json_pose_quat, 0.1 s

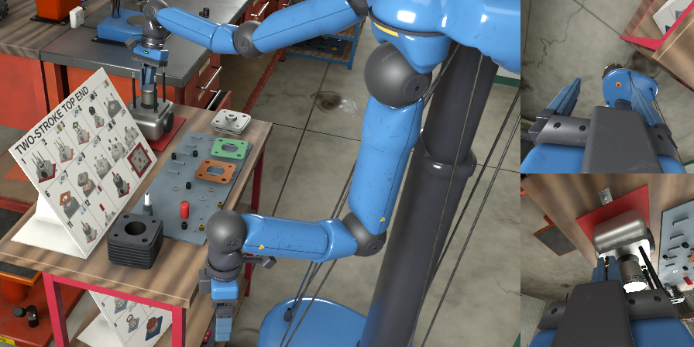R 656 -444 921, 12 27 -96, -91 40 0, 8. L 347 348 852, 0 0 -100, 17 -99 0, 94. Base. Camera 309 1145 1775, -1 -81 -58, -100 -4 8
{"right": {"position": [0.656, -0.444, 0.921], "rotation": [0.125, -0.540, 0.829, 0.080], "gripper": 0.008}, "left": {"position": [0.347, 0.348, 0.852], "rotation": [0.000, -0.996, -0.086, 0.000], "gripper": 0.094}, "base": [0.000, 0.000, 0.000]}

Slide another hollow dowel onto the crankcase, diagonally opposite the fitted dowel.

{"right": {"position": [0.654, -0.444, 0.899], "rotation": [0.123, -0.539, 0.829, 0.080]}, "left": {"position": [0.347, 0.347, 0.851]}}
